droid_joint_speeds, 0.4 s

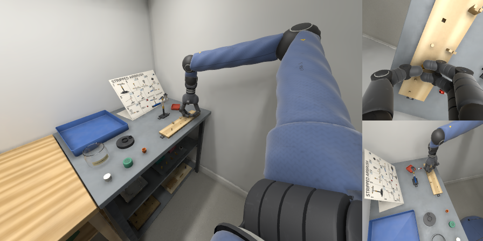R joints 138 55 -143 102 -74 22 90, 716 -528 19, 0 0 -100, 79 62 0, 0, tips 0 -12 159, 15 10 161, -15 6 159. Torso joints 449. Base. Camera 128 -57 466, 70 -47 -54, -56 -83 0

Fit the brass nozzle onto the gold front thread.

[-0.02, -0.01, 0.00, -0.03, 0.01, 0.01, -0.02, 1.00, 0.000, 0.003, -0.002, 0.000, 0.000, 0.000, 0.000, -0.003, -0.003, 0.000, 0.000, 0.000, 0.000]
